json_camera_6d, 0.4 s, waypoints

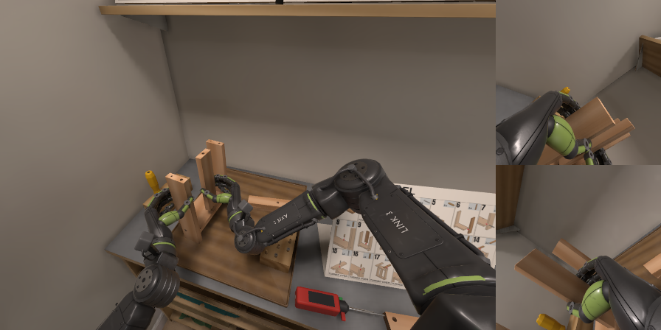R -121 62 639, -89 -31 32, 45 -57 69, 43, tips 14 16 124, 20 75 125, 3 75 125, -13 75 122, -28 87 110. L -189 86 552, 42 -56 72, 91 26 -33, 53, tips 15 -13 124, 21 -80 125, 4 -81 125, -12 -81 122, -27 -76 109. Base. Head -13 38. Camera 632, 0 -79 -61
{"right": {"position": [-0.121, 0.062, 0.639], "rotation": [0.037, -0.762, -0.646, 0.446, -0.566, 0.693], "gripper": 0.043, "thumb": [0.014, 0.016, 0.124], "index": [0.020, 0.075, 0.125], "middle": [0.003, 0.075, 0.125], "ring": [-0.013, 0.075, 0.122], "little": [-0.028, 0.087, 0.110]}, "left": {"position": [-0.189, 0.086, 0.552], "rotation": [0.004, -0.788, -0.616, 0.909, 0.259, -0.326], "gripper": 0.053, "thumb": [0.015, -0.013, 0.124], "index": [0.021, -0.080, 0.125], "middle": [0.004, -0.081, 0.125], "ring": [-0.012, -0.081, 0.122], "little": [-0.027, -0.076, 0.109]}, "base": [0.000, 0.000, 0.000], "head": [-0.222, 0.659]}

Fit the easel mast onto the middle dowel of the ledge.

{"right": {"position": [-0.121, 0.069, 0.644], "rotation": [0.037, -0.762, -0.647, 0.446, -0.567, 0.693], "gripper": 0.030, "thumb": [0.019, 0.067, 0.102], "index": [0.020, 0.046, 0.116], "middle": [0.005, 0.058, 0.120], "ring": [-0.012, 0.067, 0.120], "little": [-0.028, 0.088, 0.110]}, "left": {"position": [-0.189, 0.086, 0.552], "rotation": [-0.001, -0.794, -0.608, 0.906, 0.256, -0.337], "gripper": 0.039, "thumb": [0.018, -0.065, 0.104], "index": [0.021, -0.050, 0.117], "middle": [0.004, -0.064, 0.121], "ring": [-0.012, -0.074, 0.121], "little": [-0.027, -0.076, 0.109]}, "base": [0.000, 0.000, -0.001], "head": [-0.222, 0.659]}
